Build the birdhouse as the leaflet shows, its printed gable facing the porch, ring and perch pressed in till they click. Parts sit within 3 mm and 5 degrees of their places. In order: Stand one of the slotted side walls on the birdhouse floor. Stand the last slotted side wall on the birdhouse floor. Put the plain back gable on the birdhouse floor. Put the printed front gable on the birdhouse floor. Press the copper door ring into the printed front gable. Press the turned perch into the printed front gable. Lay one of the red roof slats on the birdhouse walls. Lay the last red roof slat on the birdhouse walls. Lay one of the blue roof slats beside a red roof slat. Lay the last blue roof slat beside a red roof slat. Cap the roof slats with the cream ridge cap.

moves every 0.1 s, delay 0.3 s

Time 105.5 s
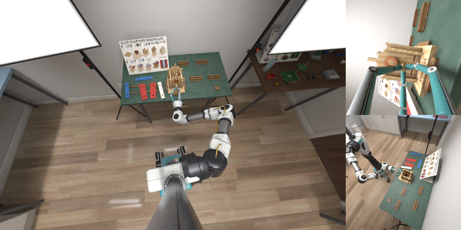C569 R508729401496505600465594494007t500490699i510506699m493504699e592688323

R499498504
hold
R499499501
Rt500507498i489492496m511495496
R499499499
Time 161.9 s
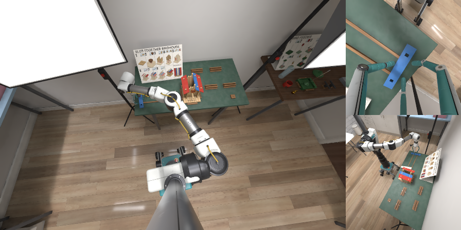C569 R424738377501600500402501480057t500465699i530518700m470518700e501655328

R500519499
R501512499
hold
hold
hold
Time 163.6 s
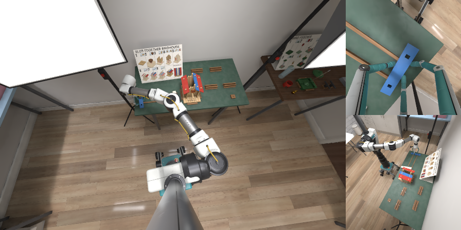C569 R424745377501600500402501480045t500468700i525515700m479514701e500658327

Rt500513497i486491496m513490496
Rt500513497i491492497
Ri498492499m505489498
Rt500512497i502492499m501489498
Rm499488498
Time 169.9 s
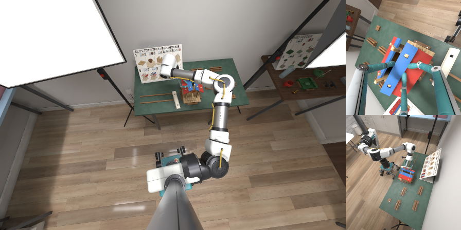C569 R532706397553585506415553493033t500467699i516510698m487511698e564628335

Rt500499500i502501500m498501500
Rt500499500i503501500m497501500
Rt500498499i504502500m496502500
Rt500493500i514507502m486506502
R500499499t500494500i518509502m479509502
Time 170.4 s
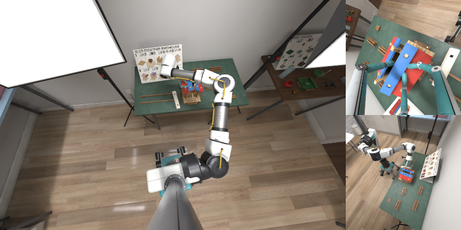C569 R532706397553585506415553493036t500464699i516511697m487511697e565628335

Rt500497501i518509502m478509502
Rt500502500i514506501m482507501
R497496498500500501500t500504500i509504501m488504501
R490490495500500502500t500505500i505502501
R482486489500498507500t500504500i501501501m498501501
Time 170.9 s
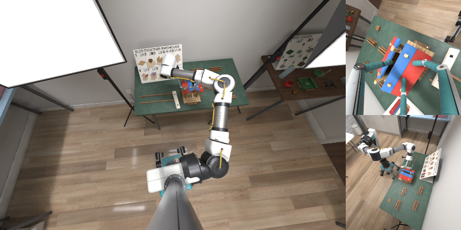C569 R532706397553585506415553493069t500458700i535520699m465520699e565628335

R475487481500496512500i497499500m507497500
R473490475500494517500i493497500m509496500e527493492
R473494473500493520500i493497499m508496499e532495491
R472497472500493521500i495498500m504498500
R472502472500493521500
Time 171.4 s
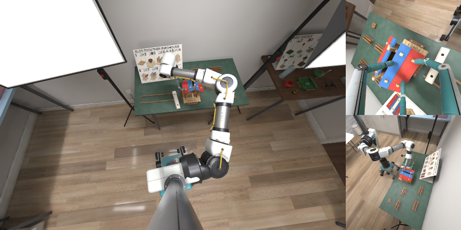C569 R526703393545589507411546491069t500463699i538521700m462521700e566627334

R473512473500493521500m501500500
R474525474499493520500
R477539477499494518500
R482550482499495514500e520531499
R487555487500496510500e515531500
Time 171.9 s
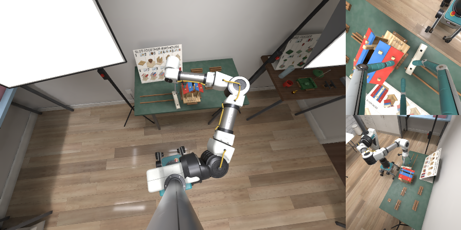C569 R512707383514598511403516480060t500464699i532519700m468518699e582629331

R492554491500498506500e507528502
R495548494e505526502
R497538497500500502500e502520502
R499526498
R499513499
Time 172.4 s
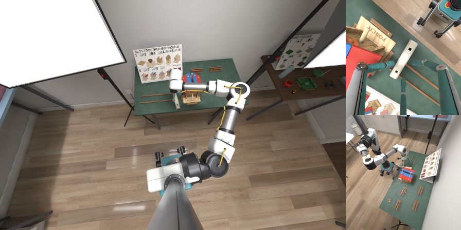C569 R505726378501599510403503475060t500464699i532518700m468518699e587638331

hold
hold
hold
hold
R500510500
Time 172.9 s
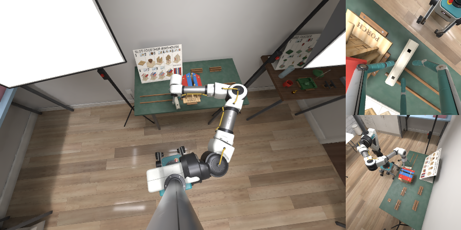C569 R505735378500599510403502475060t500464699i532518700m468518699e587643332

R500519502
R500525502
R501524502t500499500
R501516501
hold
hold
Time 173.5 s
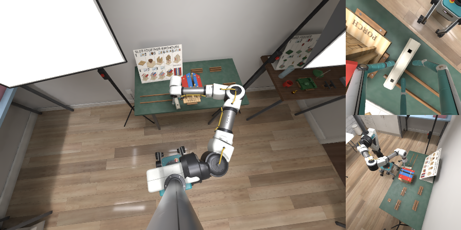C569 R505741378500599510403503476060t500464699i532518700m468518699e586646333

hold
hold
Rt500505500i495497500m504498500
hold
Rt500505500i495497500m504498500
Rt500505500i495497500m504498500
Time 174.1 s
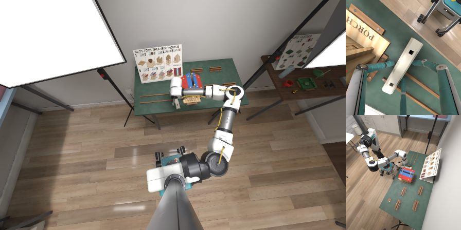C569 R505744379499599510403502475060t500464699i532518700m468518699e586648332

Rt500500501i495497500m504498500
Rt500499500i500499500m504497500
Rm504497500
R499499499m504497500
Rm504497500
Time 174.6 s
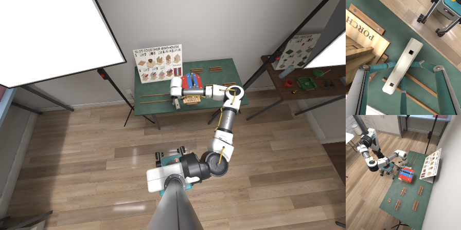C569 R505744379499599510403502475047t500468700i524515700m474516700e586648332

Rm504497500
Rt500502499i497499499m501498499
Rt500508498i491495497m507495497
Rt500513497i484491495m513491495
Rt500515496i484490495m516489494
Rt500516496i491491497m511489496
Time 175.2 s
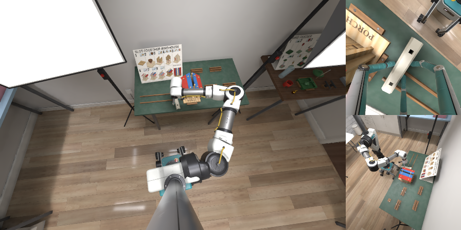C569 R505744379499599510403502475046t500467700i526515700m479513700e586648332

Rt500517497i497491499m506489498
Rt500515497i501490500m501487499
Ri501489499m501486498
hold
Rm500486498
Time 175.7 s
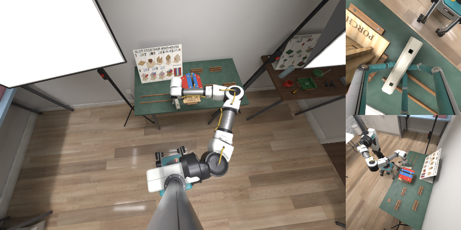C569 R505744379499599510403502475031t500469699i513512697m489512697e586648332

R499496499i502489499m499486498
R498485498
R496471498e500486499
R491457498t500517496i503489499m499487498e497477499
R487448498
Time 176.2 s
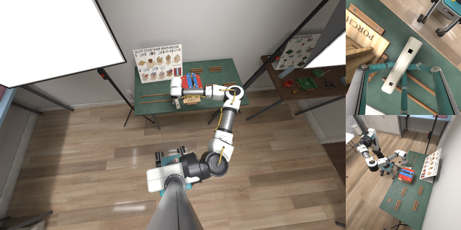C569 R505744379499599510403502475031t500467699i514511697m488511697e586648332

R486442498499501500500
R488440498498503500500
R493439498496505499500
R496438499495506499500
R499438500495506500500e492473497
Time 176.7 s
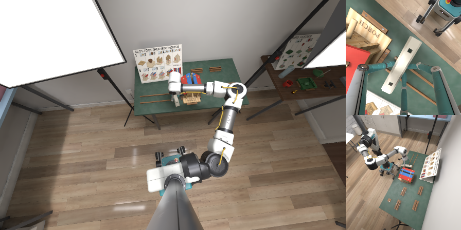C569 R502728379499599510403502476031t500466699i514510697m488510697e584640332

R502439502495506500500e493474496
R510442506495507500500e497475494
R518447511495506500500
R530460518497505500500
R540474524498503500500
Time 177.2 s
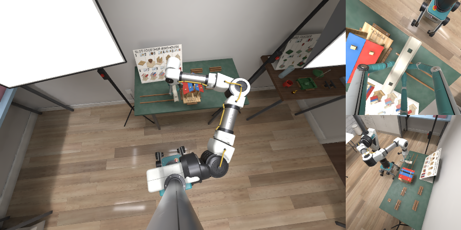C569 R501704379500600505401501483031t500466699i514509697m488510697e581629331

R547487528
R550493530e517505494
R550497530500500499500e515504494
R550498529
R549501528
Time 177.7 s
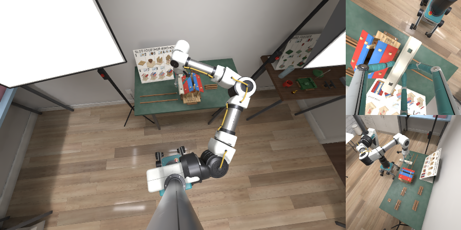C569 R515689387499600500401499490031t500466699i514509697m488510697e586626328

R546505527
R535512520
R522516512
R510513505
hold
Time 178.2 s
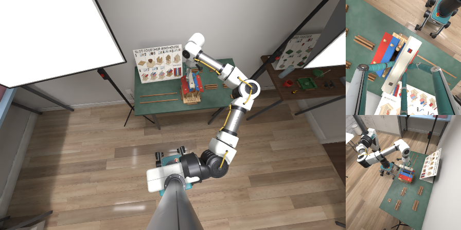C569 R533689398500600499401500489031t500466699i514509697m488510697e590627327

hold
Rt500519495i503491499
hold
hold
R497504500500500499500
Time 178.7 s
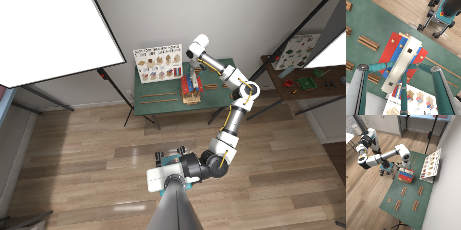C569 R539694402500600500401500489031t500466699i514509697m488510697e591630326

R496508501500500497500
R496508501
hold
hold
R500499498500500500500
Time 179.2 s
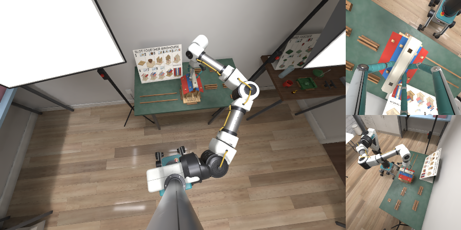C569 R539695402501600500401501489032t500467699i514510697m488510697e590631327

hold
hold
hold
hold
R499499499
hold
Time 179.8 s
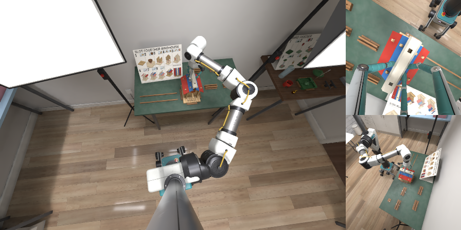C569 R538697402503600499401502489032t500467699i514510697m488510697e590631328

R499501499
R499502498e499501501
R499504498e500501500
R499504498e499500501
R499503499
R499504498
R499505499
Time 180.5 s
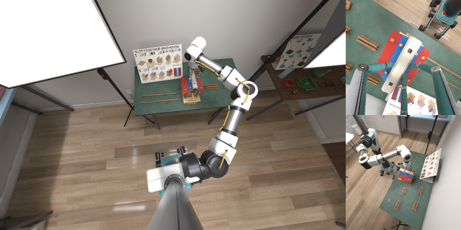C569 R538698402503600499401502489032t500467699i514510697m488510697e590631327

R500505499
R500505498
R499504498
R499504498
hold
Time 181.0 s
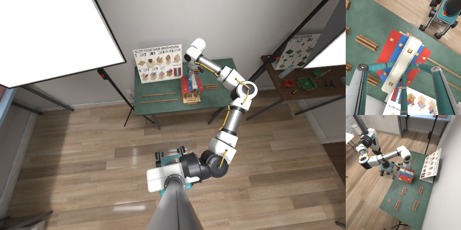C569 R538701403503600499401502489032t500467699i514510697m488510697e590632328

hold
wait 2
Rt500509499i501495500m499494500
Rt500501500i499500500m500500501
Rt500499500i501500500m499500500
Rt500499500i502501500m498501500
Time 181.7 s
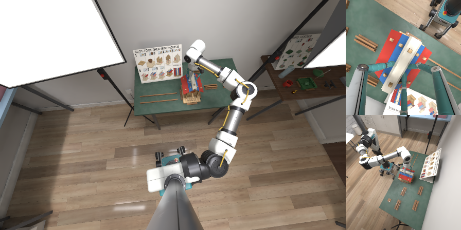C569 R538702402503600499401502489032t500466699i514510697m488510697e590633328

Rt500498500i503501500m497500500
Rt500498500i504501500m496501500
Rt500495500i510504501m488504501
Rt500497500i512505501m485506501
Rt500499500i510504501
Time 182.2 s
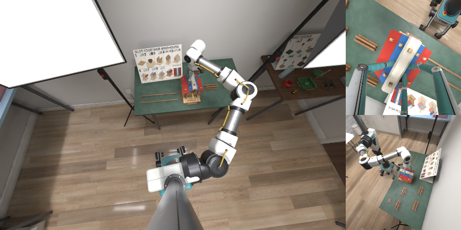C569 R538702402503600499401502489036t500464699i515511697m487512698e590633328

Rt500502500i505502501m494502501
R499494499t500504500i502501501
R499485499t500504500i501501501
R499474499t500504500
R499464498
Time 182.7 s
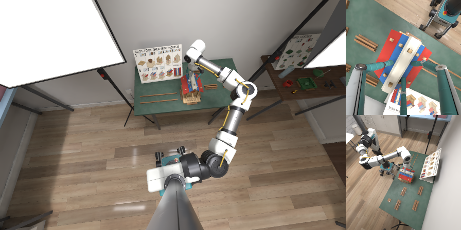C569 R538702403503600499401502489058t500461699i528516699m471517699e590633328

R499460498
R499460498
R499468498e493487499
R499480498
hold
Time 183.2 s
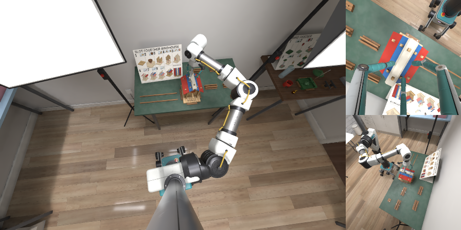C569 R538691403502600499401502489056t500466699i529517700m471517699e589628327

hold
R499498499
hold
hold
hold
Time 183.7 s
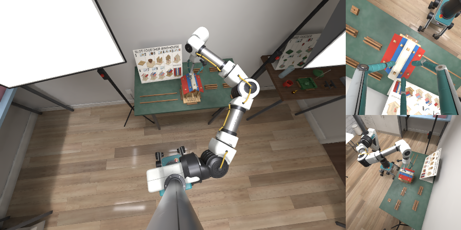C569 R538684402503600499401502489056t500466699i529517700m471517699e588625327

hold
hold
hold
hold
hold
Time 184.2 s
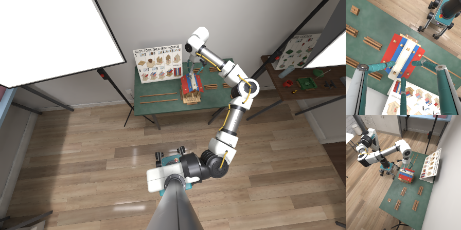C569 R538684402503600499401502489056t500466699i529517700m471517699e587625327

hold
hold
hold
hold
hold
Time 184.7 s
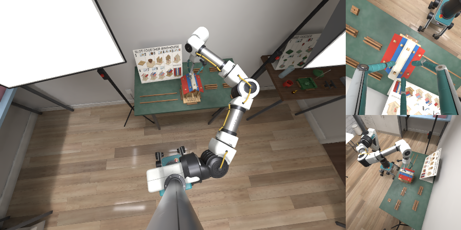C569 R538684402503600499401502489056t500466699i529517700m471517699e587625327

done
